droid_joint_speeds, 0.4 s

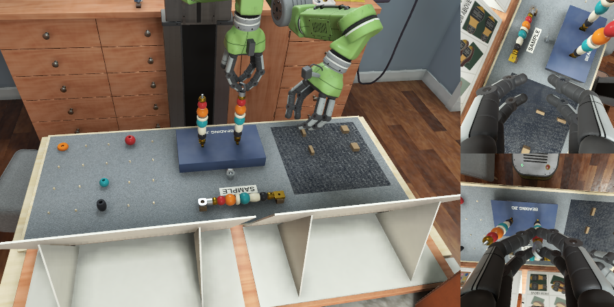R joints -31 7 87 18 60 -148 -4, 497 50 235, 0 -1 -100, -9 100 -1, 0, tips 18 -8 146, 18 5 146, -18 12 147, -18 -10 147. L joints 11 6 62 45 77 -136 70, 593 188 179, 15 -40 -90, -94 -34 0, 31, tips 18 23 147, 18 -23 147, -18 -24 146, -18 24 147. Torso joints 812. Base. Camera 1249 -132 757, -69 16 -71, 16 99 6

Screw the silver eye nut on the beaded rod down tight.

[-0.02, 0.08, -0.03, -0.07, -0.03, 0.06, 1.09, 1.00, 0.000, 0.000, 0.000, 0.000, 0.000, 0.000, 0.000, 0.000, 0.000, 0.000, 0.000, 0.000, 0.00, 0.00, 0.01, 0.00, 0.01, -0.01, 0.01, 0.75, 0.000, 0.000, 0.000, 0.000, 0.000, 0.000, 0.000, 0.000, 0.000, 0.000, 0.000, 0.000, -0.003, 0.000, 0.000, 0.000]
